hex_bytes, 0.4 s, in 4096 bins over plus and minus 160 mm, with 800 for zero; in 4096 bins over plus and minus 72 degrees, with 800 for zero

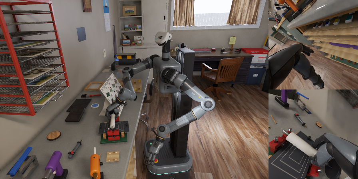R -188 709 1067, 0 100 0, -99 0 -11, 24, tips 16 27 123, 25 67 125, 6 67 125, -14 68 121. L 100 935 891, 0 100 1, 64 -1 77, 96, tips 17 13 122, 29 -106 123, 6 -107 125, -18 -107 121. Base. Camera 1568, -2 41 91, 100 4 0

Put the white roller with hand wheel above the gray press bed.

8317C983B80280280EE768057FE80D8008008008008008008017EC7F6800800800800800800000800800800800800800800800800800800800800800800
